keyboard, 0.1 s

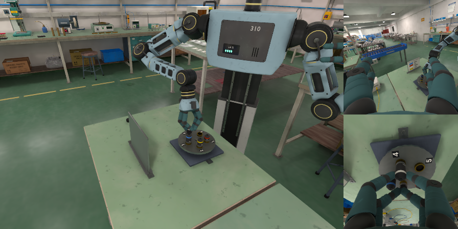R 96 495 717, 13 94 -32, 92 0 39, 18, tips 19 -17 131, 19 17 131, -19 6 127, -19 -6 127. L 451 120 513, -100 7 -2, -1 16 99, 112, tips 19 66 131, 19 -66 131, -19 -66 131, -19 66 131. Base. Camera 596, 1 51 86, 100 -2 0

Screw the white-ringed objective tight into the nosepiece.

R> r1 q2 x14 thumb 0 -6 2 index 0 9 3 middle 0 2 1 ring 0 -3 1
